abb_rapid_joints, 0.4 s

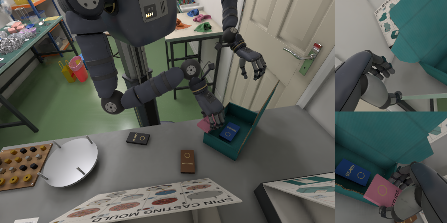R joints 12 13 -49 113 -12 -89 52, 432 -34 129, 0 0 -100, 100 -5 0, 51, tips 15 14 125, 21 80 126, 4 80 125, -12 80 121, -27 77 109. L joints 7 75 -54 125 -30 -34 95, 435 268 174, 41 -11 -91, -87 23 -42, 39, tips 15 -20 124, 21 -74 126, 5 -74 125, -12 -74 121, -27 -77 110. Torso joints 849. Base. Camera 643 -435 634, -54 45 -71, 70 71 -9
T_ROB_R: MoveAbsJ [11.9,12.5,-49.0,113.0,-12.0,-88.8,51.9], vmax, fine, tool0;
T_ROB_R: g_MoveTo 51.3;
T_ROB_R: Set_thumb [15.2,13.8,124.6];
T_ROB_R: Set_index [21.2,80.0,125.6];
T_ROB_R: Set_middle [3.7,80.2,124.9];
T_ROB_R: Set_ring [-12.1,79.8,121.4];
T_ROB_R: Set_little [-27.1,76.8,109.2];
T_ROB_L: MoveAbsJ [6.7,75.3,-53.7,125.3,-30.1,-34.2,95.2], vmax, fine, tool0;
T_ROB_L: g_MoveTo 39.0;
T_ROB_L: Set_thumb [15.3,-19.9,124.3];
T_ROB_L: Set_index [20.6,-74.1,125.7];
T_ROB_L: Set_middle [4.5,-73.6,125.0];
T_ROB_L: Set_ring [-12.2,-74.3,121.1];
T_ROB_L: Set_little [-27.0,-76.7,109.5];
Set_torso [848.8];
Set_base [0.0,0.0,0.0];

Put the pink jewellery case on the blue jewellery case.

T_ROB_R: MoveAbsJ [20.1,2.3,-52.1,96.5,-10.1,-82.5,49.1], vmax, fine, tool0;
T_ROB_R: g_MoveTo 36.4;
T_ROB_R: Set_thumb [14.6,28.8,122.6];
T_ROB_R: Set_index [21.0,72.2,124.1];
T_ROB_R: Set_middle [3.8,75.5,124.0];
T_ROB_R: Set_ring [-11.8,76.9,121.0];
T_ROB_R: Set_little [-27.1,76.7,109.2];
T_ROB_L: MoveAbsJ [6.7,75.2,-53.8,125.3,-30.1,-34.3,95.1], vmax, fine, tool0;
T_ROB_L: Set_thumb [15.4,-20.4,124.5];
T_ROB_L: Set_index [20.6,-74.0,125.7];
T_ROB_L: Set_middle [4.5,-74.2,125.2];
T_ROB_L: Set_ring [-12.2,-74.4,121.1];
T_ROB_L: Set_little [-27.0,-77.2,109.5];
